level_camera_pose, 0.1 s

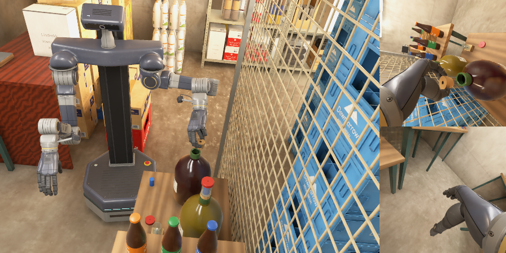R -481 930 767, 0 100 0, 14 0 -99, 96, tips 15 -12 123, 21 106 124, 4 106 125, -13 107 122, -28 104 102. L 109 751 872, 39 90 -20, 45 0 89, 30, tips 15 -23 124, 24 -69 125, 7 -68 125, -10 -43 56, -22 -42 51. Base. Camera 1111, 5 61 79, 100 -9 0
R380733442500600500514500401096t500500500i500500500m500500500r500500500l500500500 L527688468539590480545500589030t500500500i500500500m500500500r500500500l500500500 B500500500

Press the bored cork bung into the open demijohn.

L527688468539590480545500589016t502477494i498512497m499510496
